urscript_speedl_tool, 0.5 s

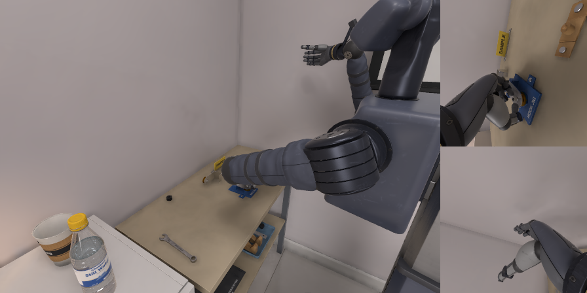R 395 -8 1094, -86 -6 50, 47 26 84, 96, tips 15 -12 123, 21 106 124, 4 106 125, -13 107 122, -28 104 102. L 113 574 855, -47 84 -28, 56 3 -83, 10, tips 18 -29 106, 18 -64 108, 6 -44 74, -10 -40 66, -21 -39 60. Base. Camera 603, -1 39 92, 100 1 0

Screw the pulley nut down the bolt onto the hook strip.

speedl(in_tool([0.000, 0.000, 0.000, 0.00, 0.00, 0.00]), a=5) # right
rq_move(0) # right
set_thumb([0.000, 0.000, 0.000]) # right
set_index([0.000, 0.000, 0.000]) # right
set_middle([0.000, 0.000, 0.000]) # right
set_ring([0.000, 0.000, 0.000]) # right
set_little([0.000, 0.000, 0.000]) # right
speedl(in_tool([-0.001, -0.002, 0.001, 0.07, 0.01, 0.10]), a=5) # left
rq_move(247) # left
set_thumb([-0.001, -0.001, -0.001]) # left
set_index([0.000, 0.011, 0.000]) # left
set_middle([0.000, 0.000, 0.000]) # left
set_ring([0.000, 0.000, 0.000]) # left
set_little([0.000, 0.000, 0.000]) # left
set_base([0.000, 0.000, 0.000])
